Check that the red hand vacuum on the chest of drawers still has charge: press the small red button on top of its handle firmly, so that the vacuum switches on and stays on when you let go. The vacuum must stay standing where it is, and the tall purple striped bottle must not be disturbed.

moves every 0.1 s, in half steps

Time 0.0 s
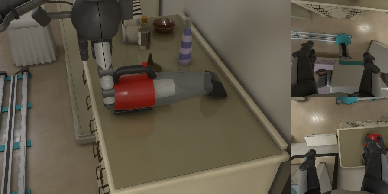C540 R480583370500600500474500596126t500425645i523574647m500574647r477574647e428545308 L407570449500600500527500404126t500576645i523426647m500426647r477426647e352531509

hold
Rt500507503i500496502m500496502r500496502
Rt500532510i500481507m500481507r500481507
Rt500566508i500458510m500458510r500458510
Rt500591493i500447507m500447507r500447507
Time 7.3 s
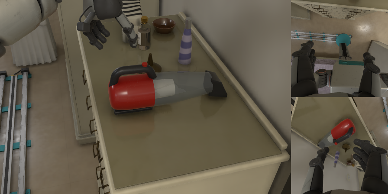C540 R481602433526594522409517537085t500452653i523555648m500555648r477555648e436553343 L407570449500600500527500404126t500576645i523426647m500426647r477426647e352531509

hold
Ri500506499m500506499r500506499
Rt500494497
hold
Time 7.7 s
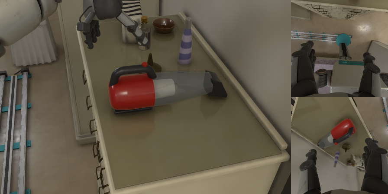C540 R481602433526594522409517537126t500426646i523574647m500574647r477574647e436553343 L407570449500600500527500404126t500576645i523426647m500426647r477426647e352531509

hold
hold
hold
hold
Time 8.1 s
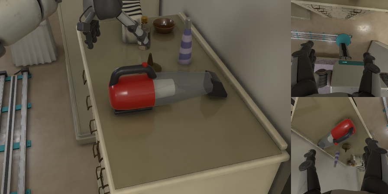C540 R481602433526594522409517537126t500425645i523574647m500574647r477574647e436553343 L407570449500600500527500404126t500576645i523426647m500426647r477426647e352531509

hold
hold
hold
hold
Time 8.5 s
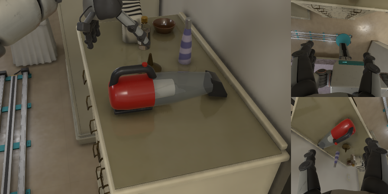C540 R481602433526594522409517537126t500425645i523574647m500574647r477574647e436553343 L407570449500600500527500404126t500576645i523426647m500426647r477426647e352531509

done
